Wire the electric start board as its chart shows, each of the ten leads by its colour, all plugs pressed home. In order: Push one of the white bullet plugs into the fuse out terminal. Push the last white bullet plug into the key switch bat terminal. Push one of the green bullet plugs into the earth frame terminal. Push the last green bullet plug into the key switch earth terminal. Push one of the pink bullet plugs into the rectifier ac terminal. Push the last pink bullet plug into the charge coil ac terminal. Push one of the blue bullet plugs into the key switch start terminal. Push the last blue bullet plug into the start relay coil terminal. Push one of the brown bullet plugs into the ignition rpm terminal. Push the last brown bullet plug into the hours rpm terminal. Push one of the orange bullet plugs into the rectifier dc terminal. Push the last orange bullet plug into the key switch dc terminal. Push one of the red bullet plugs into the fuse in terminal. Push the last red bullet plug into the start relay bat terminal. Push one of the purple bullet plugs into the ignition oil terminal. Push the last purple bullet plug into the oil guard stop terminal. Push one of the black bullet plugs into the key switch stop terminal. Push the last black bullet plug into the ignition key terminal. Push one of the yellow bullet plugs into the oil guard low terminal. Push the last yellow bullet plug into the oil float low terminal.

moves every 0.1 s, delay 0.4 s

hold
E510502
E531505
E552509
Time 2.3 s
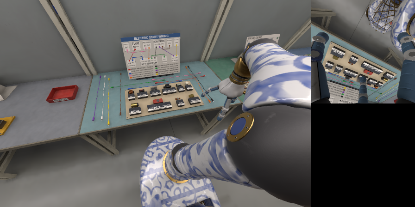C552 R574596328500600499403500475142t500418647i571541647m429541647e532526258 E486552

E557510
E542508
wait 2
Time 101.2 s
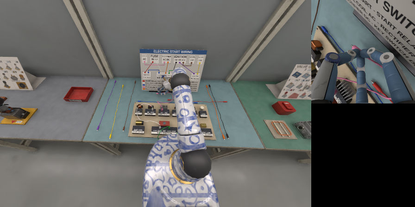C555 R507677408443582494582557508004t500485646i508497643m493498643e527584343 E500555

R469474470515489485500
R466477467517486481500
R465481467518484478500
R465486467517483476500
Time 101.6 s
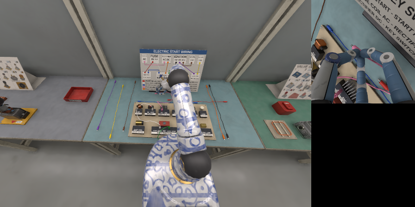C555 R500669400451587501586547521004t500485646i508497643m493498643e519570336 E500555

R464489466516482474500
R464491467515482474500
R463492467513483473500
R462492466512483473500
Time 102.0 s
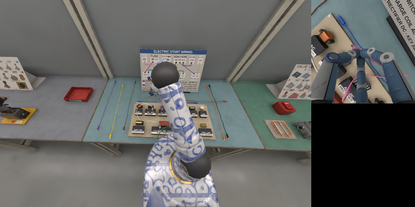C555 R487662388475596515587516546004t500485646i508497643m493498643e501552315 E500555

R460491465511484473500
R461492464509486474500
R464497468507489479500e462533443
R471504474504493486500e473530459
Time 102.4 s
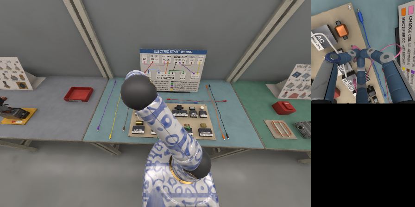C555 R473659374505595531570474566004t500485646i508497643m493498643e481550290 E500555

R483508485502497492500e484521479
R493508495501499497500
R498505499
R500502500
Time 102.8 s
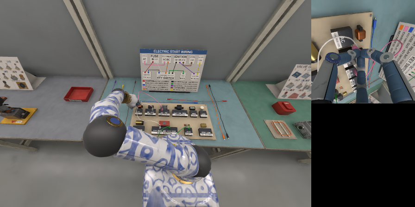C555 R460657361525587543548450572004t500485646i508497643m493498643e466562268 E500555

hold
hold
hold
hold
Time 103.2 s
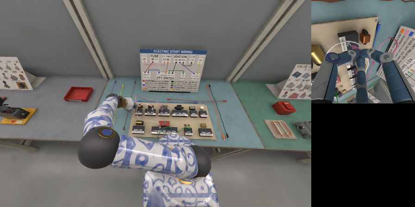C555 R458660359527586544546448572004t500485646i508497643m493498643e464564266 E500555

hold
hold
hold
R501505502504500498500
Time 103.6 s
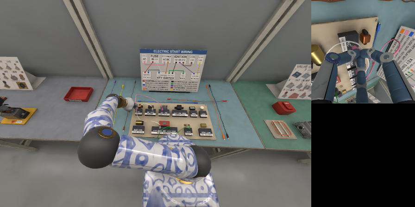C555 R458660360527586544546448572004t500485646i508497643m493498643e464564266 E500555

R501510504507500495500
R502513505510500493500
R503512505511500493500
R504509504
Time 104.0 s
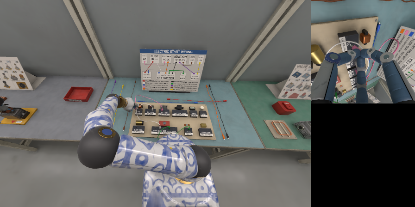C555 R458661360528585545545447571004t500485646i508497643m493498643e463566265 E500555

R504506502503499498500
R506504502
R506504502500500500500
R505504502
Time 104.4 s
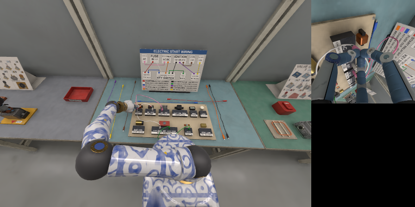C555 R460665362535575555540434564004t500485646i508497643m493498643e457577260 E500555

R505504502
R505504501
R505504501
R503504499496500503500t500502500
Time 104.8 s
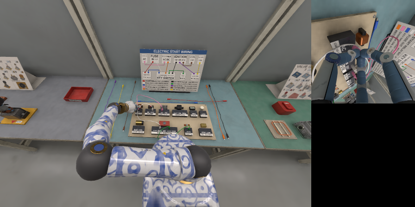C555 R462667363535575556540434564004t500485646i508497643m493498643e457578260 E500555

R501504496491500505500t500502501i487496492m513494491
R499502495489500506500t500503502
R498502494490500506500t500503501
R498502496493500505500
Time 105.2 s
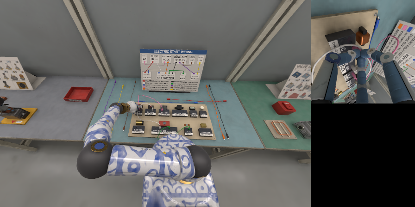C555 R463669363534577555541436565003t500486646i508498643m493500644e457577263 E500555

Rt500501498
hold
Rt500499498
Rt500500499
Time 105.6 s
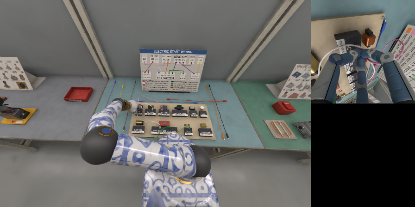C555 R463669361528585545545448572003t500487648i508498643m493499644e462568269 E500555

Rm513495492
hold
hold
hold
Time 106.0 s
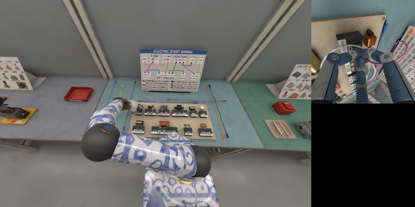C555 R462669361527586544546448573004t500486647i508497643m493498643e462567270 E500555

hold
hold
hold
hold
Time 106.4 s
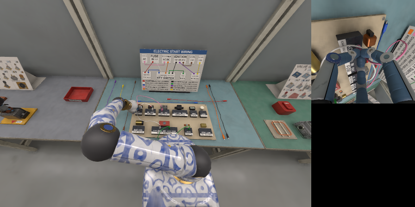C555 R462669361527586544546449573004t500485647i508497643m493498643e462567270 E500555

hold
Rt500507500
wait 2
Rt500508498
Rt500511496
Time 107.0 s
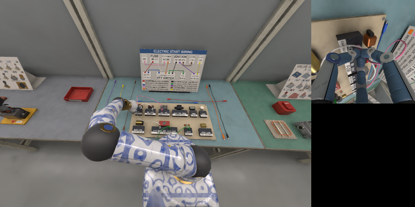C555 R462669361527586544546449573004t500486647i508497643m493498643e462567270 E500555

Rt500514493m513494491
Rt500515491i486494491
hold
hold
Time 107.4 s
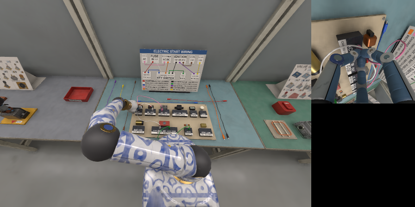C555 R462669361527586544546449573001t500489648i508498644m493499644e462567270 E500555

Rt500501500
hold
hold
R500505499t500504498
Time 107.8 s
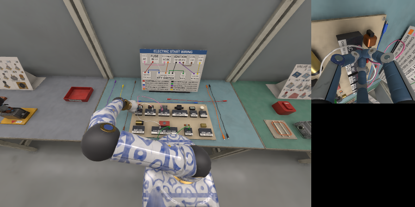C555 R462669361527586544546449573000t500491647i508499644m493501644e462567270 E500555

R499508498t500507496
R499510497t500509494
R499511498t500502499i489495494
R500508499i489495493
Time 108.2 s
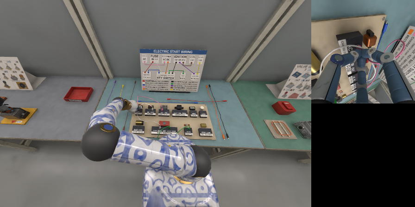C555 R462669361527586544546448572001t500489648i508499644m493500644e462568270 E500555

R500509499m511493492
hold
hold
R501505500
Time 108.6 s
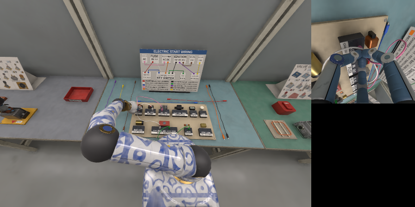C555 R462671361527585544546448572001t500490647i508500644m493501644e461569270 E500555

R501502501i492495496
R502498501
R501495501
R501495501
Rm510496494
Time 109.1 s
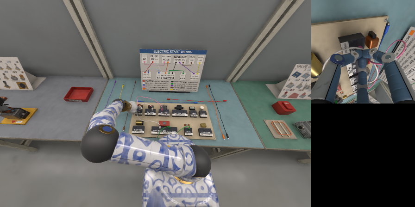C555 R462671360527586544546448572001t500490648i508500643m493501644e461569270 E500555

hold
Ri493497496m510495493
hold
Ri504509503m494509504
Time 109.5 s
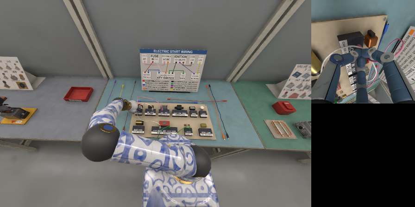C555 R463669361527586544546449573001t500488648i508498643m494498642e462567270 E500555

hold
hold
Ri502504502
hold
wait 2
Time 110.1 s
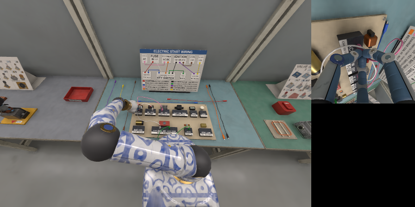C555 R463669361527586543546449573005t500491647i511505646m490506646e462567270 E500555

hold
hold
hold
R499497499
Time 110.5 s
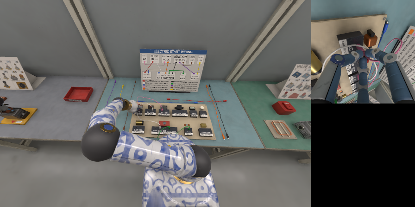C555 R463669361527586543546449573007t500491647i512507647m489507646e462567270 E500555

R498491498
R497482498
R498477502499501501500
R503485517495506510500
R509497531490512519500
R512503536485517525500
R511504532482519528500
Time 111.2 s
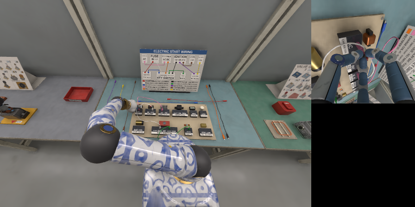C555 R462664360527586543546449573007t500491647i512507647m489507646e464564269 E500555

R510504528481520528500e541495565
R509504527479521527500e538507561
R509506526476521526500
R509507527474520525500
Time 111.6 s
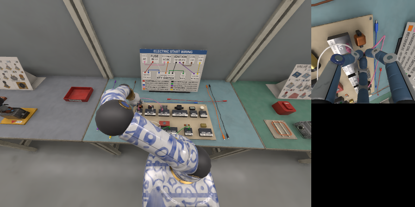C555 R464663371508597525570477567007t500492647i512507647m489507646e477556294 E500555

R509510528473519523500
R510514528473518520500
R508521522479513514500
R506526515487508509500
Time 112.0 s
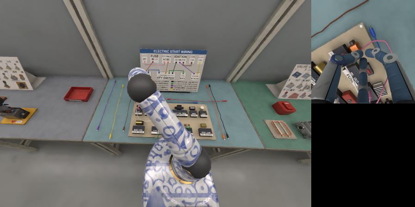C555 R467665383471595492588530537007t500492647i512507647m489507646e492563319 E500555

R503522508494504505500
R501514503
R500506500
hold
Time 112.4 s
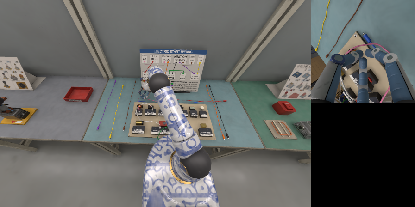C555 R469673392450582472584554508007t500492647i512507647m489507646e505583337 E500555

hold
Rt500495500
hold
hold
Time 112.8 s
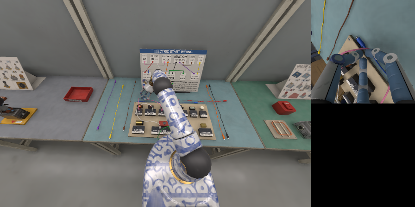C555 R469676393448580471583556506007t500492647i512507647m489507646e506587339 E500555

hold
hold
hold
hold
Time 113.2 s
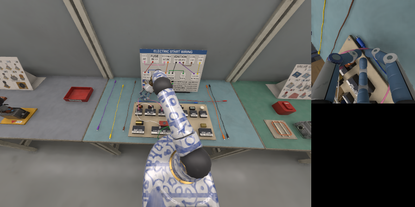C555 R469676393448580472583556506011t500487647i512507647m489507646e506587339 E500555

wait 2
R498501499
R496503498500501500500
R493507496500503500500
R490509494500505501500
R489511494500504501500
R490512494500503500500
R493512496500502500500
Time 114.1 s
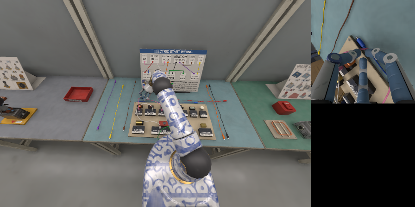C555 R468678392447580472583556504011t500487647i512507647m489507646e505587339 E500555

R496509498
R498508499m494504504
R498507498m491507506
Rm489510506
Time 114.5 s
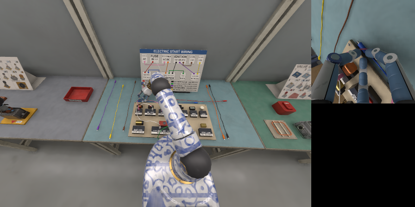C555 R464683390445580475583556500008t500487647i511507647m492505644e503587338 E500555

R497506498m487515507
Rm486517507
Rm487519507
Rm488520507
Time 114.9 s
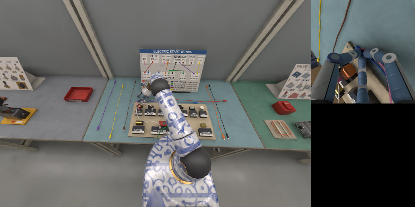C555 R463684390445580475583556500005t500487647i509504645m493502644e503588338 E500555

Rm488521506
Rm489521506
Ri497499500m495515505
Ri486492490m500504503
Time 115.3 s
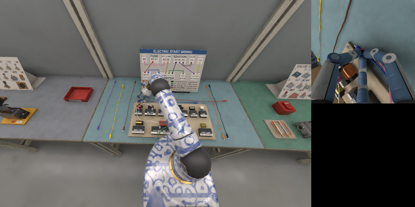C555 R463683390445580475583556500005t500487647i509505645m492504644e503588338 E500555

Ri484492489
Ri484493490
Ri485498492m499507503
Ri486499493m499508503
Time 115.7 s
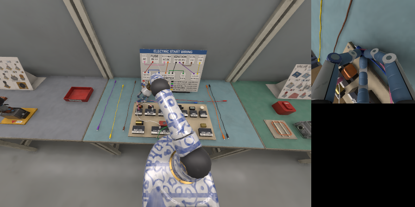C555 R463683390445580475583556500005t500487647i509504646m493504643e503588338 E500555

hold
Rt500501499m499505502
hold
hold
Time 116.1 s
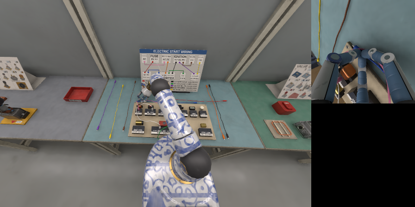C555 R463684390445580475583556500003t500486647i507500644m493501644e503588338 E500555

R497501497t500501499m499506502
R497496497
R498488497
R499482498t500499501e496488495
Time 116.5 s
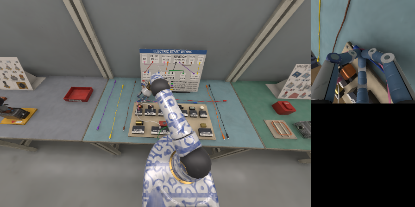C555 R463684390445580475583556500002t500486646i507500644m493501644e503588338 E500555

R500483499
R500488500
hold
hold
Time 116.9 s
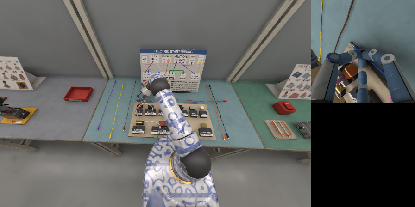C555 R463679389445580475583556500002t500487646i500500640m489507647e502585337 E500555

hold
Rt500506500i516508509m498498500
R500499500
Ri515508509
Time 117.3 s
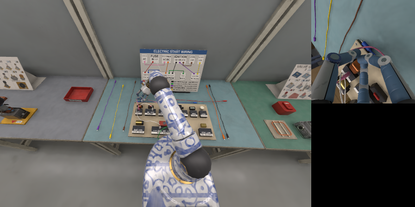C555 R463677389445580475583556500006t500486647i495498637m490509647e502583336 E500555

Ri508504504
hold
hold
hold
hold
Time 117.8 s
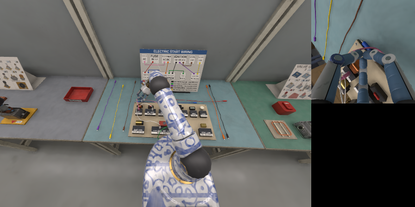C555 R463676389445580475583556500006t500492647i509506646m488507647e502583336 E500555

hold
R512500504
R521501508
R517500506
R506500502
hold
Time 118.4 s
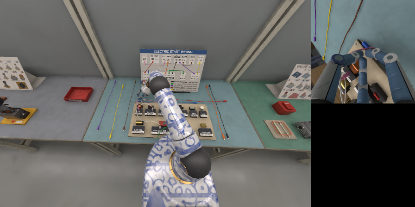C555 R466677390445580475583556500007t500492647i511507647m488507647e503583337 E500555

hold
Rt500489500i505503500m495503500
Rt500490498
Rt500489499
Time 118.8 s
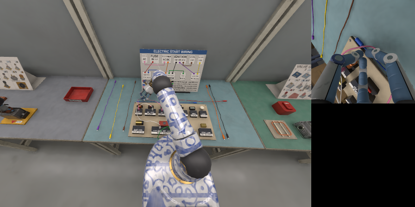C555 R469677391445580475583557500007t500492647i511507647m488507647e505584338 E500555

Rt500485500i502501500
Rt500486501
hold
hold
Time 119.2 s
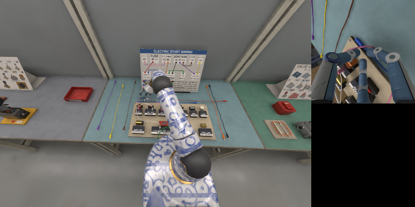C555 R469677391445580475583556500020t500482645i516509647m484509647e505584338 E500555

hold
hold
R501496500
R503490500
